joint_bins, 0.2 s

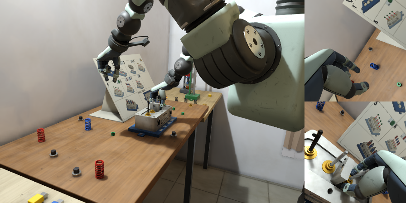R joints 117 15 51 109 39 20 -14, 506 -19 76, -3 10 -100, 97 26 0, 12, tips 13 21 105, 13 54 105, 6 37 57, -9 35 50. L joints 151 24 34 118 48 -1 3, 509 199 217, 0 0 -100, -98 -22 1, 13, tips 12 -21 104, 13 -57 106, 5 -36 62, -8 -33 55. Torso joints 714. Base. Camera -137 584 350, 72 -64 -27, -66 -75 3

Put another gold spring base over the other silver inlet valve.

135 129 131 130 132 122 131 51 128 127 128 128 129 127 128 128 128 128 128 128 128 128 128 129 128 128 128 41 128 128 128 128 128 128 128 128 128 128 128 128 128 128 128 128
